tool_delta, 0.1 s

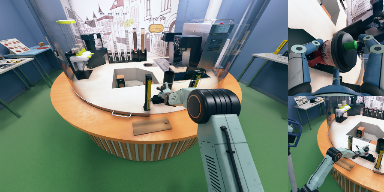R 189 500 715, 4 34 94, 89 -44 12, 90, tips 0 -45 147, 60 35 146, -37 23 147. Base. Camera 612, 0 62 79, 100 0 0

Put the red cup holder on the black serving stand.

R498499501500500500485t500510498i500500501m509489498 B500500500
